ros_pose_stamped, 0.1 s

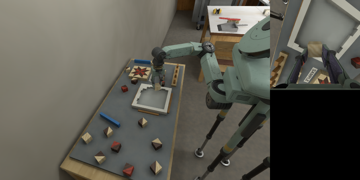R 613 -96 969, 1 -2 -100, 88 47 0, 41. Base. Camera 473 688 1647, 28 -68 -68, -95 -32 -7
pose: {position: {x: 0.6131, y: -0.0964, z: 0.9689}, orientation: {x: 0.513, y: 0.858, z: -0.005, w: 0.007}}
gripper: {position: 0.0409}
base: {forward: 0.0000, left: 0.0000, turn_left: 0.000}

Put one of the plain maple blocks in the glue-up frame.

pose: {position: {x: 0.5818, y: -0.0256, z: 0.9669}, orientation: {x: 0.621, y: 0.784, z: -0.002, w: 0.004}}
gripper: {position: 0.0329}
